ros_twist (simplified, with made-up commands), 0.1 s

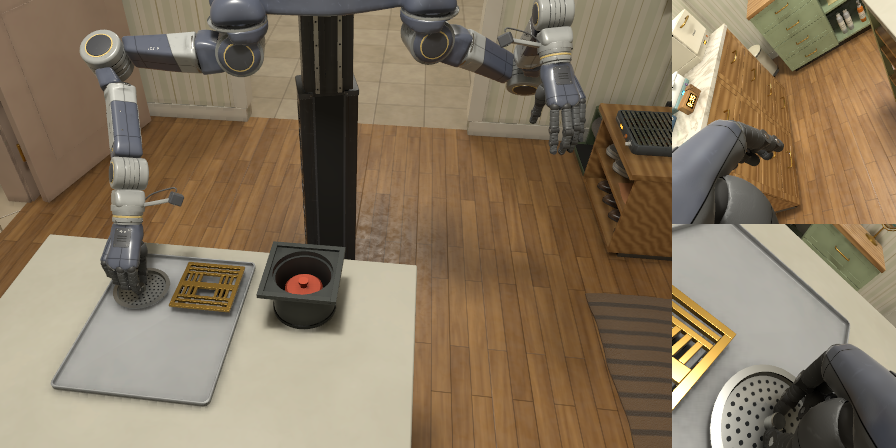R 419 -466 23, 1 1 -100, 98 -22 1, 4, tips 15 32 125, 16 59 126, 6 43 74, -10 40 66, -21 39 59. L 354 398 280, 0 0 -100, -100 0 0, 96, tips 15 12 123, 21 -106 124, 4 -106 125, -13 -107 122, -28 -104 102. Base. Camera 1313 -158 904, -76 9 -65, 13 99 -1

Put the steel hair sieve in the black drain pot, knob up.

right_twist: {linear: {x: 0.000, y: 0.000, z: 0.000}, angular: {x: 0.00, y: 0.00, z: 0.00}}
right_gripper: {position: 0.000}
right_thumb: {thumb_x: 0.005, thumb_y: 0.019, thumb_z: -0.006}
right_index: {index_x: 0.004, index_y: -0.011, index_z: -0.004}
right_middle: {middle_x: 0.000, middle_y: 0.000, middle_z: 0.000}
right_ring: {ring_x: 0.000, ring_y: 0.000, ring_z: 0.000}
right_little: {little_x: 0.000, little_y: 0.000, little_z: 0.000}
left_twist: {linear: {x: 0.000, y: 0.000, z: 0.000}, angular: {x: 0.00, y: 0.00, z: 0.00}}
left_gripper: {position: 0.096}
left_thumb: {thumb_x: 0.000, thumb_y: 0.000, thumb_z: 0.000}
left_index: {index_x: 0.000, index_y: 0.000, index_z: 0.000}
left_middle: {middle_x: 0.000, middle_y: 0.000, middle_z: 0.000}
left_ring: {ring_x: 0.000, ring_y: 0.000, ring_z: 0.000}
left_little: {little_x: 0.000, little_y: 0.000, little_z: 0.000}
cmd_vel: {linear: {x: 0.000, y: 0.000}, angular: {z: 0.00}}
